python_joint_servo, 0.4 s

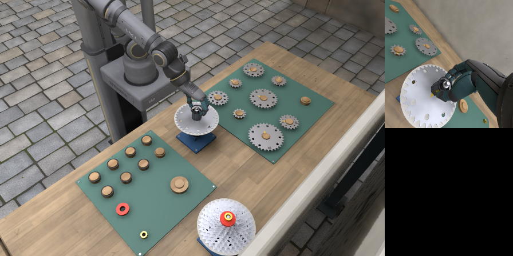R joints -64 -31 -69 131 -33 26 6, 428 -36 156, 1 5 -100, 99 15 2, 37, tips 13 14 105, 18 64 105, 3 64 105. Torso joints 504. Base. Camera 915 -550 892, -45 46 -77, 70 71 1
arm.servo_j([-1.120, -0.536, -1.207, 2.295, -0.577, 0.460, 0.111])
arm.gripper.move(0.037)
arm.move_thumb(0.013, 0.014, 0.105)
arm.move_index(0.018, 0.064, 0.105)
arm.move_middle(0.003, 0.064, 0.105)
torso.move(0.504)
base.move(0.000, 0.000, 0.000)

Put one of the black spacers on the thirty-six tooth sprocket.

arm.servo_j([-1.082, -0.490, -1.155, 2.308, -0.598, 0.447, 0.140])
arm.gripper.move(0.035)
arm.move_thumb(0.013, 0.016, 0.105)
arm.move_index(0.018, 0.062, 0.105)
arm.move_middle(0.003, 0.062, 0.105)
